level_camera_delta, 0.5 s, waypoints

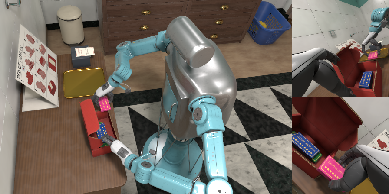R -130 1131 838, -2 100 -1, -94 -3 -34, 48, tips 15 13 124, 21 76 125, 4 76 125. L -50 1064 556, -29 78 55, 76 54 -37, 96, tips 15 12 123, 22 -106 124, 4 -106 125. Base. Camera 1234, 7 78 62, 100 -8 0

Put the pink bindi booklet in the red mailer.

R505510382500500500486t501512499i500493499m500495499 L500500500t500499500i500500500m500500500 B500500500
